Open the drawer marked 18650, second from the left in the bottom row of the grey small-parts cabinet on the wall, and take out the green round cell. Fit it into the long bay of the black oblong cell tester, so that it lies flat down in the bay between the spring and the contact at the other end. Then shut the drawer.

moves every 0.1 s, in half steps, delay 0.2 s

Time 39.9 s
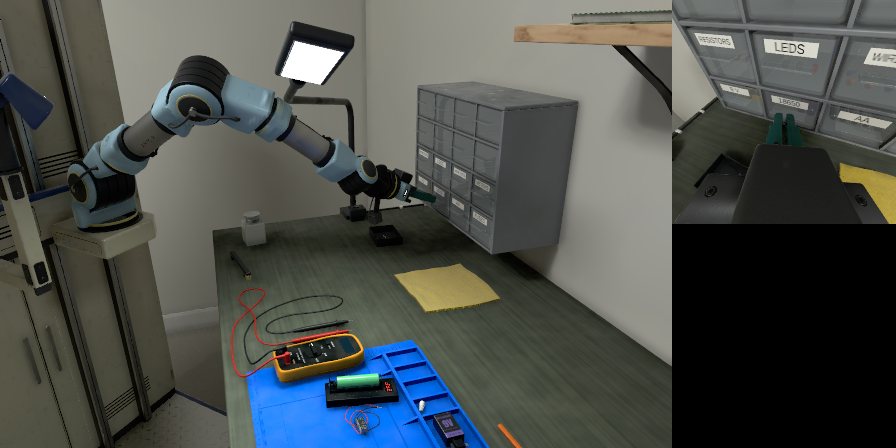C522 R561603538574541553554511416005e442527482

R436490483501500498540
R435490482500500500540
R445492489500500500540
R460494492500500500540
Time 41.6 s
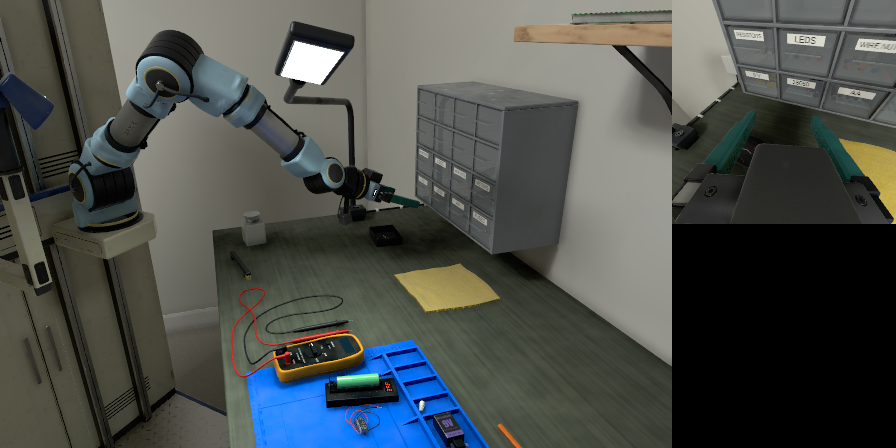C522 R544600533575540553554510416080e431516480

done
